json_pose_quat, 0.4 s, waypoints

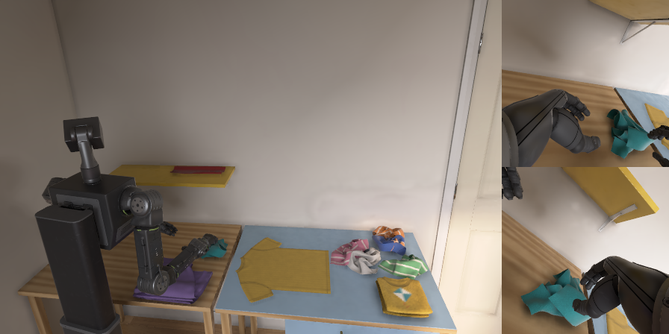R 469 -235 885, 50 8 -86, 86 4 50, 25, tips 13 21 104, 17 59 105, 3 59 105, -11 59 102, -23 61 91. L 458 -45 940, 17 -80 -58, -94 -31 14, 37, tips 12 -15 105, 18 -63 106, 3 -64 105, -10 -64 102, -23 -66 92. Base. Camera -928 -1002 1906, 87 33 -36, 33 -94 -5
{"right": {"position": [0.469, -0.235, 0.885], "rotation": [0.160, 0.662, 0.702, 0.207], "gripper": 0.025, "thumb": [0.013, 0.021, 0.104], "index": [0.017, 0.059, 0.105], "middle": [0.003, 0.059, 0.105], "ring": [-0.011, 0.059, 0.102], "little": [-0.023, 0.061, 0.091]}, "left": {"position": [0.458, -0.045, 0.940], "rotation": [0.319, 0.738, -0.493, 0.331], "gripper": 0.037, "thumb": [0.012, -0.015, 0.105], "index": [0.018, -0.063, 0.106], "middle": [0.003, -0.064, 0.105], "ring": [-0.010, -0.064, 0.102], "little": [-0.023, -0.066, 0.092]}, "base": [0.000, 0.000, 0.000]}

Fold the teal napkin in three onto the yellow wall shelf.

{"right": {"position": [0.487, -0.224, 0.828], "rotation": [0.173, 0.717, 0.656, 0.159], "thumb": [0.013, 0.020, 0.104], "index": [0.018, 0.058, 0.105], "little": [-0.023, 0.062, 0.091]}, "left": {"position": [0.458, -0.045, 0.939], "ring": [-0.010, -0.064, 0.103]}}
